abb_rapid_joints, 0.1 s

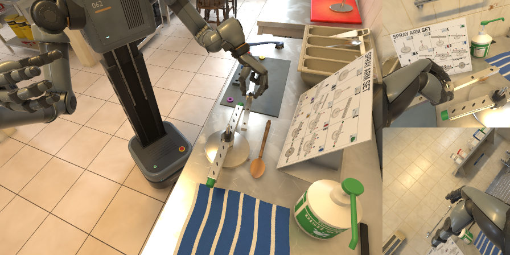R joints 15 23 32 107 -88 58 -143, 547 -279 1349, 30 95 11, 93 -32 18, 96, tips 17 -13 122, 29 106 123, 6 107 125, -18 107 121. L joints 14 31 -17 117 11 -82 75, 602 224 1032, 24 -35 -91, -81 -58 1, 24, tips 16 -25 124, 25 -65 125, 6 -65 124, -14 -43 56. Torso joints 746. Base. Camera 955 -247 1529, -56 33 -76, 59 80 -9
T_ROB_R: MoveAbsJ [15.0,22.8,31.5,107.3,-87.9,58.1,-143.0], vmax, fine, tool0;
T_ROB_R: g_MoveTo 96.0;
T_ROB_R: Set_thumb [16.8,-12.7,121.9];
T_ROB_R: Set_index [29.1,106.0,123.5];
T_ROB_R: Set_middle [5.6,107.0,124.6];
T_ROB_R: Set_ring [-18.0,106.8,121.1];
T_ROB_L: MoveAbsJ [13.7,30.6,-17.5,116.8,10.5,-81.6,74.7], vmax, fine, tool0;
T_ROB_L: g_MoveTo 23.6;
T_ROB_L: Set_thumb [16.1,-25.1,123.6];
T_ROB_L: Set_index [25.2,-65.3,125.3];
T_ROB_L: Set_middle [5.6,-65.1,124.0];
T_ROB_L: Set_ring [-13.5,-42.5,56.1];
Set_torso [745.7];
Set_base [0.0,0.0,0.0];

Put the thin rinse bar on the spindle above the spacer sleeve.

T_ROB_R: MoveAbsJ [15.0,22.8,31.6,107.3,-87.8,58.2,-143.1], vmax, fine, tool0;
T_ROB_L: MoveAbsJ [20.1,27.0,-22.0,113.9,8.6,-84.0,76.4], vmax, fine, tool0;
T_ROB_L: g_MoveTo 8.6;
T_ROB_L: Set_thumb [20.8,-55.1,113.5];
T_ROB_L: Set_index [24.2,-47.6,119.4];
T_ROB_L: Set_middle [5.6,-53.6,119.3];
T_ROB_L: Set_ring [-13.4,-42.6,56.0];
